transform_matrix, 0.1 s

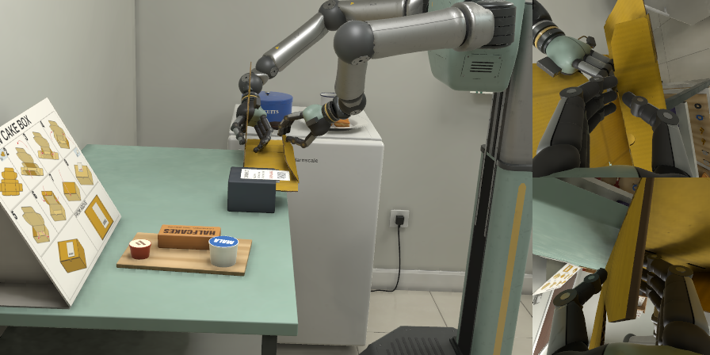R 632 -82 39, -4 80 -60, -93 -25 -27, 39, tips 0 -29 145, 23 24 144, 0 28 147, -23 28 147. L 525 -71 66, 72 -42 -55, -48 28 -83, 7, tips 0 11 141, 23 -14 145, 0 -14 145, -23 -14 145. Base. Camera 637 1938 559, -2 -95 -30, -100 1 4
right matrix: 0.369 -0.929 -0.038 0.632 -0.545 -0.250 0.801 -0.082 -0.753 -0.274 -0.598 0.039; gripper: 0.039; thumb: 0.000 -0.029 0.145; index: 0.023 0.024 0.144; middle: 0.000 0.028 0.147; ring: -0.023 0.028 0.147
left matrix: -0.505 -0.476 0.720 0.525 -0.863 0.279 -0.421 -0.071 0.000 -0.834 -0.551 0.066; gripper: 0.007; thumb: 0.000 0.011 0.141; index: 0.023 -0.014 0.145; middle: 0.000 -0.014 0.145; ring: -0.023 -0.014 0.145
base: 0.000 0.000 0.000

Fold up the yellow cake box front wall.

right matrix: 0.348 -0.936 -0.050 0.623 -0.555 -0.249 0.794 -0.086 -0.755 -0.248 -0.606 0.018; gripper: 0.038; thumb: 0.000 -0.028 0.144; index: 0.023 0.072 0.143
left matrix: -0.504 -0.452 0.736 0.539 -0.863 0.265 -0.430 -0.071 -0.001 -0.852 -0.523 0.053; gripper: 0.005; thumb: 0.000 0.013 0.143; index: 0.023 -0.014 0.146; middle: 0.000 -0.014 0.146; ring: -0.023 -0.014 0.146
